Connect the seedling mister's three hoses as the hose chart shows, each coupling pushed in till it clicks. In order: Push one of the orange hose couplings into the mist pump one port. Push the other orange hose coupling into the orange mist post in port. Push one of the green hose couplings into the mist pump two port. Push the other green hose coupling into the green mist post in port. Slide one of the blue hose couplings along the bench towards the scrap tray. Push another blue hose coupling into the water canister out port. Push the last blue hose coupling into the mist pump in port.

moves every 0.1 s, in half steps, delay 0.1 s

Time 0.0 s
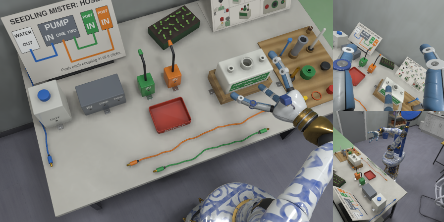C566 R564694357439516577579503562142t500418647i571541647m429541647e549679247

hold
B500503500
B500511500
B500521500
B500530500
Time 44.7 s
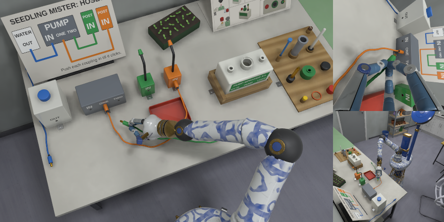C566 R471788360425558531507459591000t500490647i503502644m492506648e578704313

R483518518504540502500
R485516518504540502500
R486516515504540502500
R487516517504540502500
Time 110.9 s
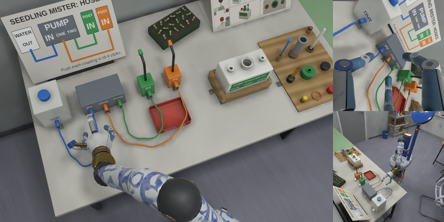C566 R439772350469554578571458557072t500455647i538522647m462522647e509683275

R516452457487500494500
R510468473491502496500
R504486488
hold
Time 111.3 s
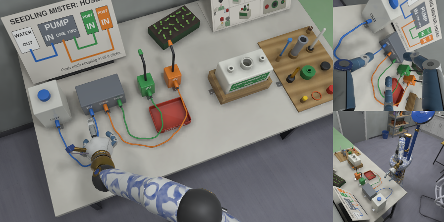C566 R442763342471561574570461560074t500455647i539522647m461523647e519676268

hold
R500500500
hold
hold
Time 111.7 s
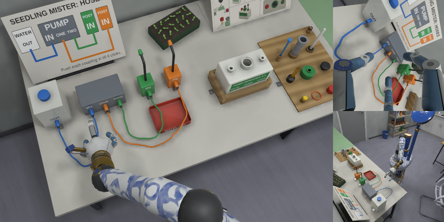C566 R443763342471561574570461560074t500455646i539522647m461523647e519676268

hold
hold
hold
hold
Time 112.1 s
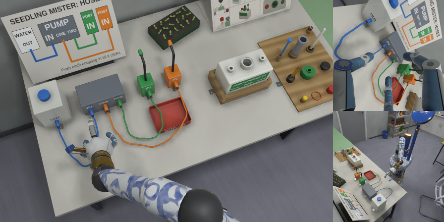C566 R443763342472561574570461560074t500455647i539522647m461523647e519676268

done
